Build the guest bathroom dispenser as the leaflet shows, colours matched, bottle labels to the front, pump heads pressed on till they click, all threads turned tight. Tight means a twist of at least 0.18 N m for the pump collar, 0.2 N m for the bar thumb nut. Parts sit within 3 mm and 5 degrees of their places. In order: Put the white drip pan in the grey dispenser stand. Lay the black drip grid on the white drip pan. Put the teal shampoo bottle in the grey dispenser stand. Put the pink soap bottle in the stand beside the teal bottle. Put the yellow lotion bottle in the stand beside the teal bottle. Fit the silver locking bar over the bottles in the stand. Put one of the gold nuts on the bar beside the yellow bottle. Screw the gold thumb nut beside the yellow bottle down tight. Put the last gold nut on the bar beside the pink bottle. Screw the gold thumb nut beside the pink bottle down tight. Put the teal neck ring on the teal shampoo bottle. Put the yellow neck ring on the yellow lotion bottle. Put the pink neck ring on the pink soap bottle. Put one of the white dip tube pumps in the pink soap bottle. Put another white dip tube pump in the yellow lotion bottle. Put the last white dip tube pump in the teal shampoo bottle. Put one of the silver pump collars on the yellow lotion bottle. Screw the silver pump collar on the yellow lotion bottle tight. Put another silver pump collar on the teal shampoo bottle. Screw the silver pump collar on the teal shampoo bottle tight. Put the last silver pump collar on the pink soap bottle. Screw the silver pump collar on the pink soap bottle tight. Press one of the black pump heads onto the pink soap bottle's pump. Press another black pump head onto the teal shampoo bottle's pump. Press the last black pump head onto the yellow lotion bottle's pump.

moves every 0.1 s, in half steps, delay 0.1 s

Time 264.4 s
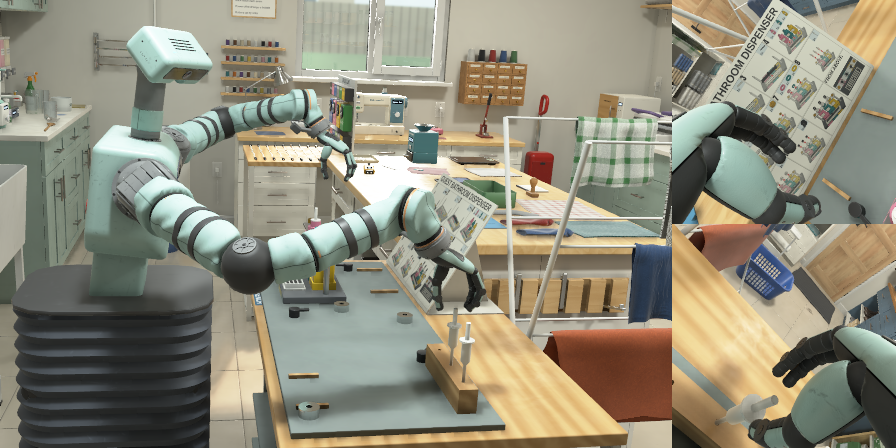C514 R558613578500600500599500516040t512513604i520565605m506566605e468589550 L505587744501600500402501520040t513487604i520434606m506434605e424561792

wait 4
R498496498
hold
R498496498
hold
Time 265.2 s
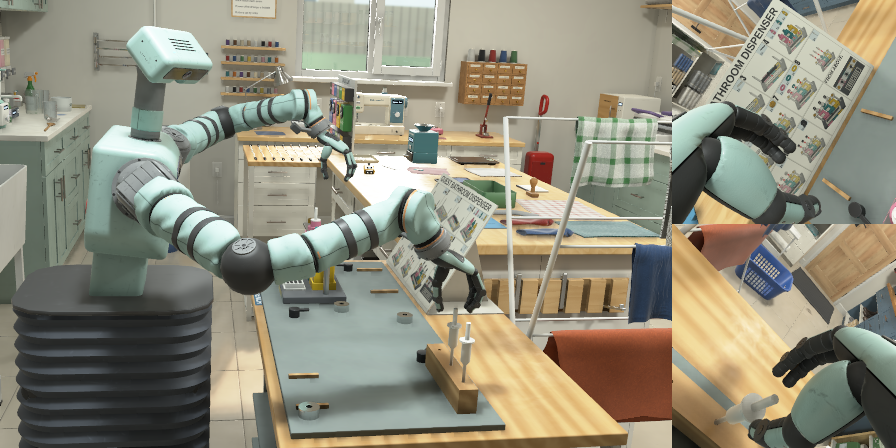C514 R558613578500600500599499516040t512513604i520565605m506566605e468590550 L505587744501600500402501520040t513487604i520434606m506434605e424561792

hold
R498512500t501503500i500498500m500498500
R498526500t501505500i500495500m500496500
R498530500m500496500
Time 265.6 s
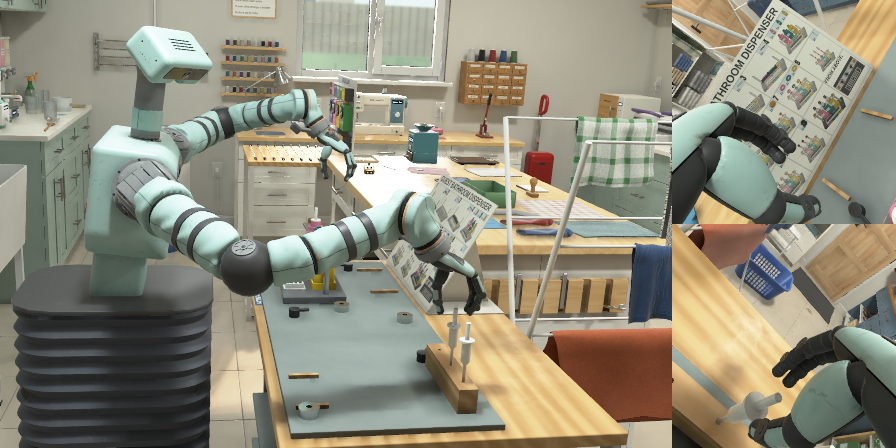C514 R558615578501600500599499515038t512514604i520565605m506565605e468590550 L505587744501600500402501520040t513487604i520434606m506434605e424561792

R498528500t500504500i500496500m500496500
R498528500t500503500i500496500m500496500
R498524500t500503500i500496500m500496500
R498512500t500503500i500496500m500496500
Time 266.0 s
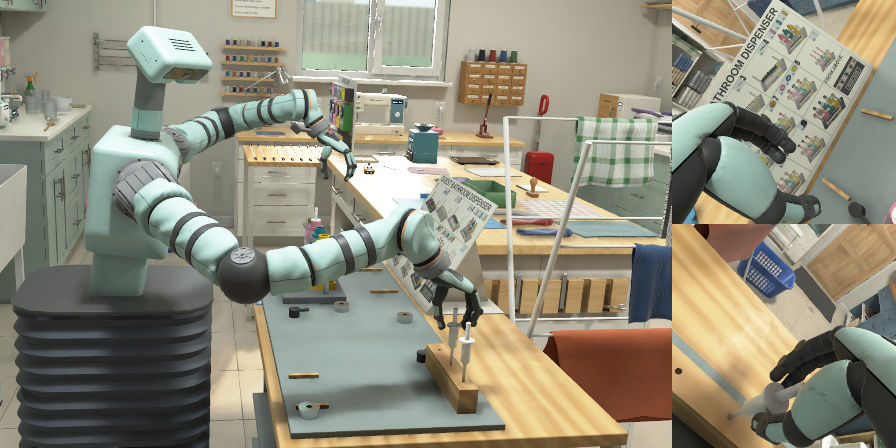C514 R558623578500600500599500516027t513519604i520558605m506559605e466594551 L505587744501600500402501520040t513487604i520434606m506434605e424561792

Rt500503500i500496500m500496500
Rt500504500i500496500m500496500
Ri500496500m500496500
Rt500504500i500496500m500496500
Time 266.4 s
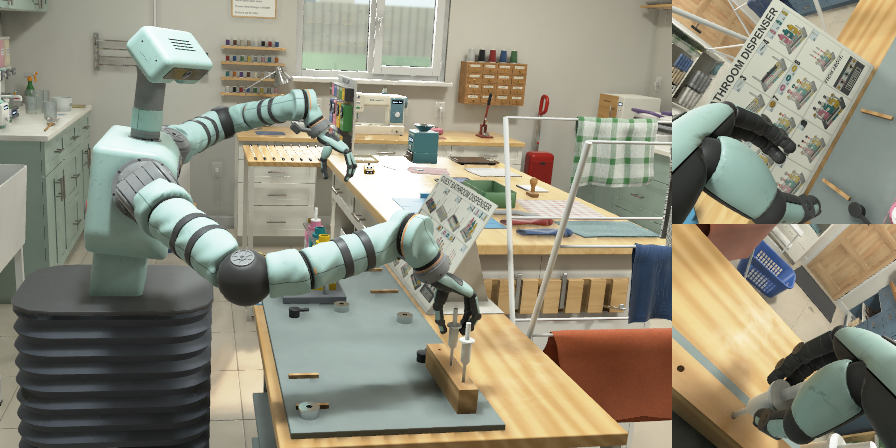C514 R558623578500600500599500516020t513522604i520554605m506555605e466595551 L505587744501600500402501520040t513487604i520434606m506434605e424561792

Rt500504500i500496500m500496500
Ri500496500m500496500
Rt499499500i500495500m500501500
Ri500495500m500501500
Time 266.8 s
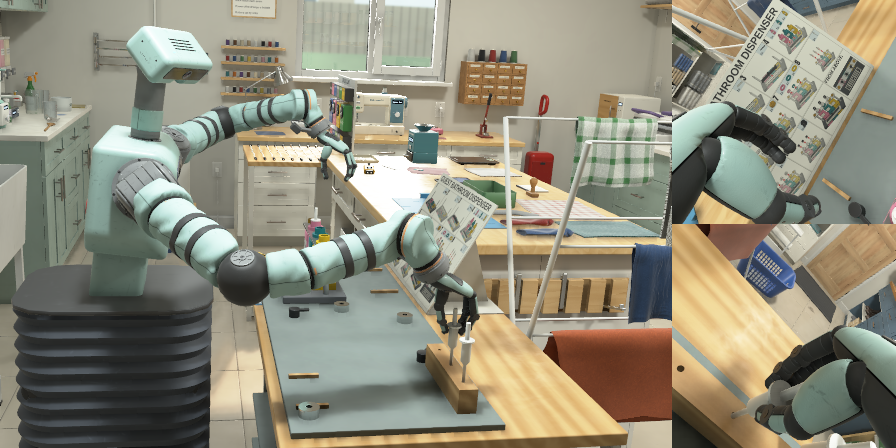C514 R558623578500600500599499516014t513525605i520550605m506552605e466595551 L505587744501600500402501520040t513487604i520434606m506434605e424561792

Rt500504499i500500499m500498499
Rt501508498i499499499m500496499
R496494501
R496480501t500505499
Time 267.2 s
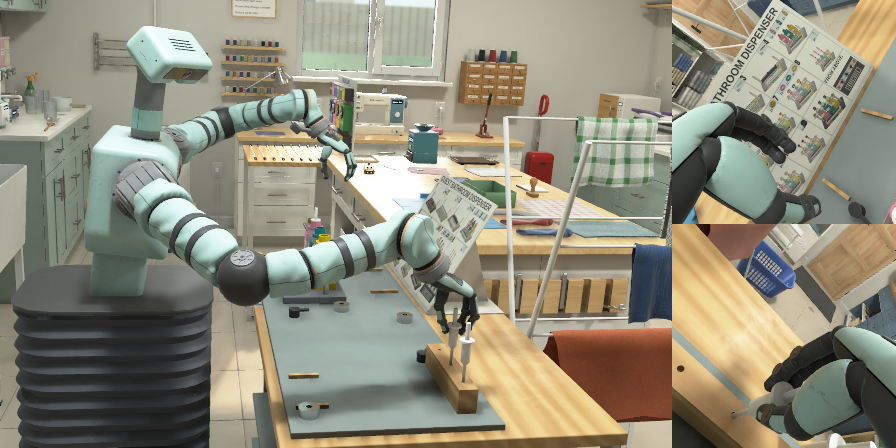C514 R558623578501600500599499516011t513526604i520548605m506552605e466595551 L505587744501600500402501520040t513487604i520434606m506434605e424561792

R498464500t500505499i500498499m499495498
R498452500t500506499
R496446501
R496450501
